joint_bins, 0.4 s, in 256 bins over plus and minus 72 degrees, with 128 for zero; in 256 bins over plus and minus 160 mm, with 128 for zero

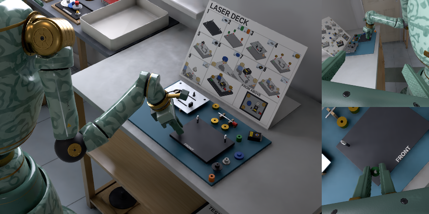R joints -20 11 51 128 51 -109 -113, 214 -570 49, 19 -43 -88, -92 -40 0, 16. L joints 48 36 -42 104 -82 89 -116, 391 43 256, -40 -89 -22, -80 45 -39, 110. Torso joints 296. Base. Camera -965 -903 1195, 72 24 -65, 32 -95 0

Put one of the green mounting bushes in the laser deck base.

128 126 127 126 124 132 125 1 128 128 128 128 128 128 128 255 128 128 128 128
